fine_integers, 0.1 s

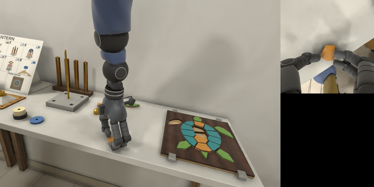R 380 -695 14, 0 0 -100, -86 -50 0, 35, tips 0 -30 159, 15 27 160, -15 28 160. Base. Camera -91 -711 409, 91 -13 -39, -9 -99 11
38012,-69541,1354,27231,-15664,14,3464,0,-2964,15854,1517,2709,16000,-1517,2791,15977,0,0,0

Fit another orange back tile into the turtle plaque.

38053,-69870,3134,26811,-16371,-2,1964,0,-2676,15739,1517,2399,15891,-1517,2569,15922,-5,-1,-1
